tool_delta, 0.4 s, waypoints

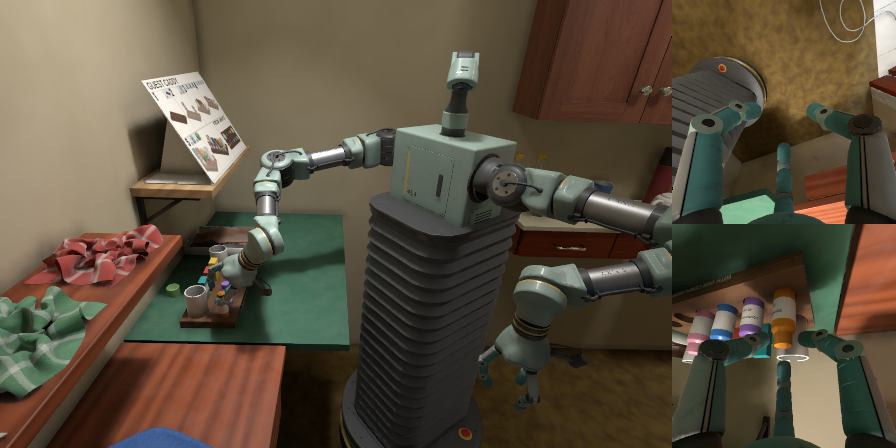R -294 607 835, -60 78 21, -64 -30 -71, 38, tips 0 -27 146, 23 13 147, -23 13 146. L 374 607 537, 0 100 0, 8 0 -100, 60, tips 0 38 146, 33 -19 146, -33 -19 146. Base. Camera 1511, 2 43 90, 100 -4 0

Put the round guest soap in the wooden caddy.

R480489456496510515502t500497500i502501500m497502500 L500500500500500500499t500500500i500500500m500500500 B500500500
